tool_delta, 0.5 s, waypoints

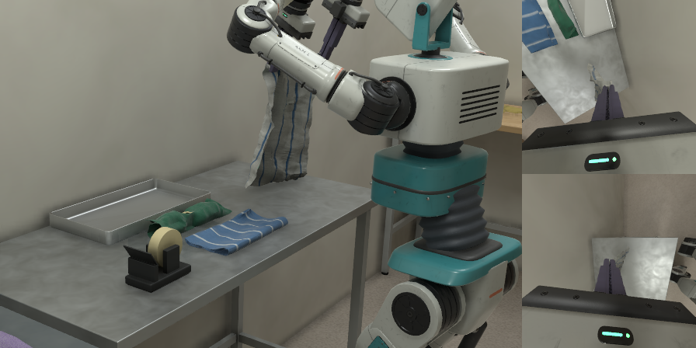R 188 251 2084, -33 90 27, 65 43 -63, 2. L 39 268 1935, -28 90 32, -64 -43 64, 3. Base. Camera 1446, 1 28 96, 100 -3 0

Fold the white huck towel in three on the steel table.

R498483451510500500501 L499515451490500500497 B500500500
